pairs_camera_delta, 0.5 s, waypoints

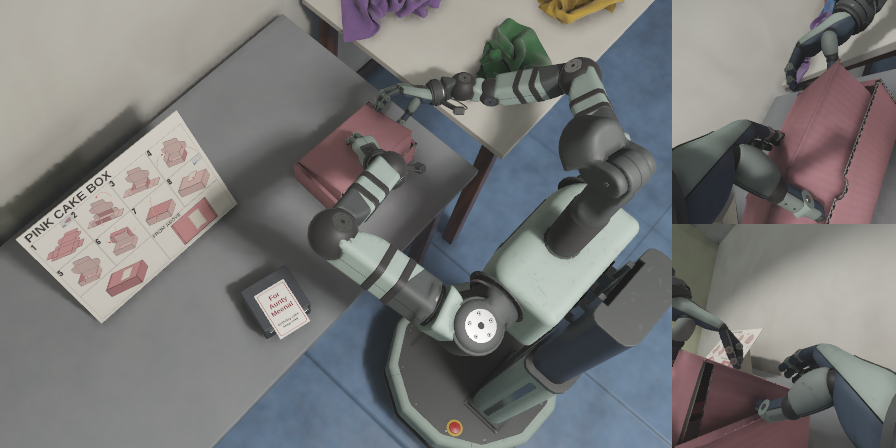R 127 -262 1705, -68 72 16, -70 -57 -43, 45, tips 17 13 105, 18 70 105, 4 71 105, -10 71 102. L 69 -154 1655, -12 25 96, 37 91 -19, 81, tips 13 11 103, 18 -87 105, 4 -88 106, -11 -90 103. Base. Camera 1585, 2 -38 -93

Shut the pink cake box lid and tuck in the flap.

R: position x=+0 y=+5 z=+8 rotation rx=+0.3 ry=+0.6 rz=-0.2 grip=+19 thumb thumb_x=-24 thumb_y=-18 thumb_z=-7 index index_x=+0 index_y=+0 index_z=+0 middle middle_x=+0 middle_y=+0 middle_z=+0 ring ring_x=+0 ring_y=+0 ring_z=+0 | L: position x=+3 y=+10 z=+11 rotation rx=-6.4 ry=+2.9 rz=+0.4 grip=-8 thumb thumb_x=-3 thumb_y=-9 thumb_z=+2 index index_x=+1 index_y=+7 index_z=+2 middle middle_x=+0 middle_y=+2 middle_z=+0 | base forward=+0 left=+0 turn_left=+0.0
